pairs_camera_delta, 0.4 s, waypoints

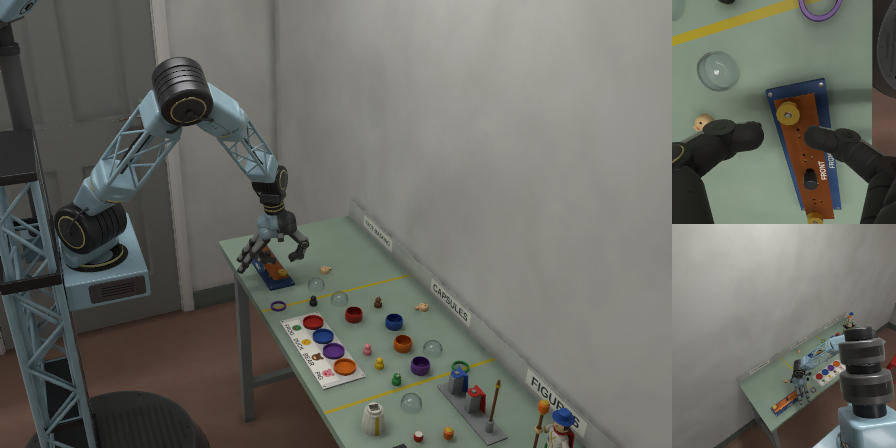R -160 111 2010, 9 86 51, -98 15 -8, 36, tips 0 -31 158, 30 125 157, 0 29 160, -30 125 157. Base. Camera 1138, 2 -88 -47

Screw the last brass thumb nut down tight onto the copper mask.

position x=+9 y=-10 z=-2 rotation rx=-1.2 ry=-16.4 rz=-25.1 grip=-1 thumb thumb_x=+0 thumb_y=+0 thumb_z=+0 index index_x=+0 index_y=-1 index_z=+1 middle middle_x=+0 middle_y=+0 middle_z=+0 ring ring_x=+0 ring_y=+0 ring_z=+0 | base forward=+0 left=+0 turn_left=+0.0
